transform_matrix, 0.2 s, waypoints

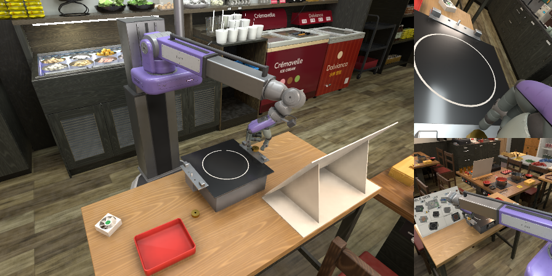R 715 66 117, 0 -1 -100, -62 -78 0, 18, tips 15 22 122, 15 73 123, 7 36 87, -8 32 78, -18 32 70. Base. Camera 1265 -534 668, -70 47 -54, 56 83 0
matrix: 0.784 -0.621 0.002 0.715 -0.621 -0.784 -0.007 0.066 0.006 0.004 -1.000 0.117; gripper: 0.018; thumb: 0.015 0.022 0.122; index: 0.015 0.073 0.123; middle: 0.007 0.036 0.087; ring: -0.008 0.032 0.078; little: -0.018 0.032 0.070
base: 0.000 0.000 0.000

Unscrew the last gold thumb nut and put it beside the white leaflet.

matrix: 0.789 -0.614 0.003 0.715 -0.614 -0.789 0.000 0.066 0.002 -0.002 -1.000 0.116; gripper: 0.013; thumb: 0.015 0.027 0.122; index: 0.015 0.070 0.123; ring: -0.008 0.031 0.077
